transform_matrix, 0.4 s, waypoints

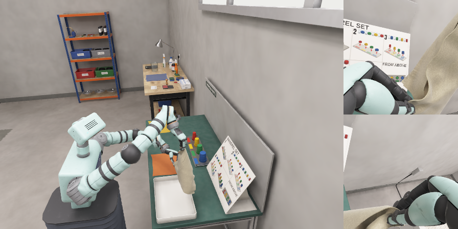R 588 -92 429, 1 0 -100, 51 -86 1, 0, tips 14 36 106, 19 45 106, 4 41 106. L 563 10 240, -1 -88 -47, -100 1 0, 0, tips 12 -31 106, 16 -41 105, 4 -39 106. Base. Camera 443 -1077 1131, 9 89 -45, 99 -12 -4
right matrix: 0.862 0.507 0.007 0.588 0.507 -0.862 -0.003 -0.092 0.005 0.006 -1.000 0.429; gripper: 0.000; thumb: 0.014 0.036 0.106; index: 0.019 0.045 0.106; middle: 0.004 0.041 0.106
left matrix: -0.005 -1.000 -0.009 0.563 -0.473 0.010 -0.881 0.010 0.881 0.000 -0.473 0.240; gripper: 0.000; thumb: 0.012 -0.031 0.106; index: 0.016 -0.041 0.105; middle: 0.004 -0.039 0.106
base: 0.000 0.000 0.000

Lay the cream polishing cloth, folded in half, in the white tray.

right matrix: 0.862 0.506 0.005 0.579 0.506 -0.862 -0.001 -0.112 0.004 0.003 -1.000 0.391; gripper: 0.001; thumb: 0.014 0.051 0.101; index: 0.016 0.032 0.101; middle: 0.004 0.035 0.103
left matrix: -0.008 -1.000 -0.008 0.565 -0.816 0.012 -0.578 0.063 0.578 0.002 -0.816 0.268; thumb: 0.014 -0.046 0.101; index: 0.017 -0.032 0.102; middle: 0.004 -0.035 0.104
